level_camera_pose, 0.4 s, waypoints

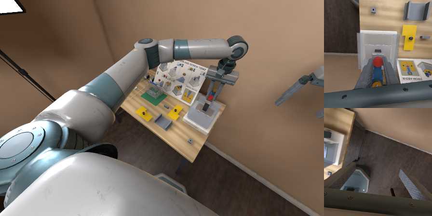R 574 356 286, 0 100 0, 88 0 -47, 128. L 277 437 436, 0 100 0, -87 0 48, 26. Base. Head 28 51. Camera 672, 0 78 63, 100 0 0
R644589321500600500588500453128 L569609359500600500413500548026 B500500500 E500500

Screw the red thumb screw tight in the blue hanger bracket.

L569609359500600500490500600000
